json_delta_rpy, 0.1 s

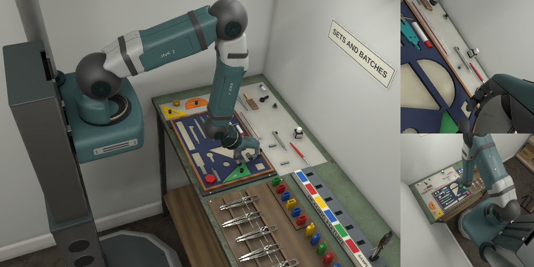R 497 -58 855, 8 -19 -98, 99 9 6, 7, tips 18 31 106, 18 63 108, 7 43 74. Base. Camera -33 -840 1893, 29 66 -70, 93 -38 3

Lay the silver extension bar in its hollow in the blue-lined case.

{"arm": {"position": {"x": 19.0, "y": 9.5, "z": -0.1}, "rotation": {"roll": 1.2, "pitch": 0.3, "yaw": -0.5}, "grip": 0.07}}
